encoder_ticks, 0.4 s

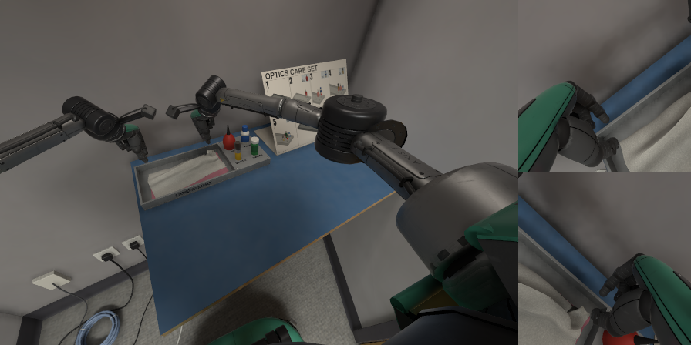R joints 88 18 -88 55 -116 54 -152, 703 -85 92, 0 -7 -100, 97 25 -2, 9, tips 15 30 124, 16 64 125, 6 44 74, -10 40 66, -21 39 60. L joints 83 28 -82 70 55 -59 51, 676 108 91, -1 -9 -100, -100 -1 1, 12, tips 15 -27 124, 15 -66 125, 6 -44 74, -10 -40 66, -21 -39 60. Torso joints 258. Base. Head -23 40. Camera 127 -32 493, 63 -29 -72, -38 -92 4
3052,2257,1050,2678,724,2665,324,9,15,30,124,16,64,125,6,44,74,-10,40,66,-21,39,60,2996,2370,1120,2848,2671,1377,2623,12,15,-27,124,15,-66,125,6,-44,74,-10,-40,66,-21,-39,60,258,0,0,2048,1792,2501

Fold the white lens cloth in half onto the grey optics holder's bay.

3071,2430,1046,2978,690,2725,449,39,15,9,124,15,84,125,6,43,74,-10,40,66,-21,39,60,3012,2484,1114,3096,2639,1282,2732,40,15,-9,124,15,-85,125,6,-44,74,-10,-40,66,-21,-39,60,258,0,0,2048,1793,2501
